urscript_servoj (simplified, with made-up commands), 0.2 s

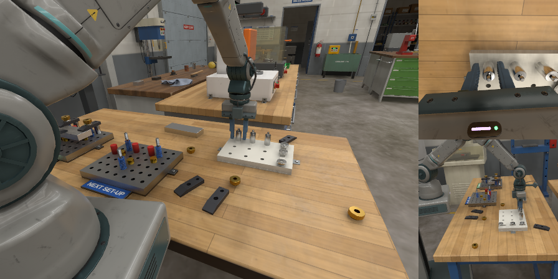R joints 26 49 2 88 -2 43 -14, 585 -247 40, 0 -1 -100, -17 -99 1, 32. Torso joints 542. Base. Camera -71 -238 342, 89 13 -44, 13 -99 -3
servoj([0.4565, 0.8588, 0.0290, 1.5281, -0.0425, 0.7525, -0.2399])
rq_move(182)
set_torso([0.542])
set_base([0.000, 0.000, 0.0000])

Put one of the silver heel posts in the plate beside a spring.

rq_move(255)
set_base([0.000, 0.000, -0.0003])
